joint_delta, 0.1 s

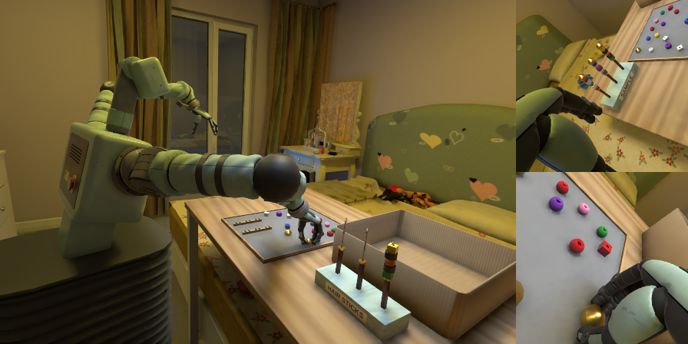R joints 71 94 -72 118 68 -69 103, 532 -385 801, 0 0 -100, 92 -39 0, 22, tips 13 22 105, 17 57 105, 3 55 106. L joints -15 135 46 95 154 -63 6, 529 241 1078, 0 0 -100, -77 64 0, 81, tips 13 10 103, 18 -89 104, 3 -90 105. Torso joints 138. Base. Camera -140 -858 1209, 66 71 -23, 74 -67 5

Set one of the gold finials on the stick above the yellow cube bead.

R500500500500500500500483t500504500i500496500m500496500 L500501500499500500500500 B500500500
